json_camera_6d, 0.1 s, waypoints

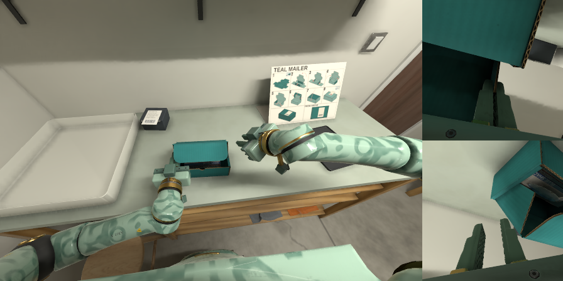R 111 0 495, -35 -4 94, -68 70 -22, 22. L -132 57 527, -8 -65 76, -100 9 -3, 2. Base. Head -6 49. Camera 548, 0 -66 -75
{"right": {"position": [0.111, 0.000, 0.495], "rotation": [0.643, 0.716, 0.272, -0.681, 0.697, -0.225], "gripper": 0.022}, "left": {"position": [-0.132, 0.057, 0.527], "rotation": [0.049, 0.759, 0.650, -0.996, 0.087, -0.027], "gripper": 0.002}, "base": [0.000, 0.000, 0.000], "head": [-0.101, 0.849]}

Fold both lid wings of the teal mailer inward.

{"right": {"position": [0.051, -0.013, 0.480], "rotation": [0.945, 0.318, 0.081, -0.236, 0.829, -0.507], "gripper": 0.100}, "left": {"position": [-0.132, 0.057, 0.526], "rotation": [0.053, 0.759, 0.649, -0.996, 0.090, -0.024], "gripper": 0.000}, "base": [-0.001, 0.001, -0.001], "head": [-0.105, 0.849]}
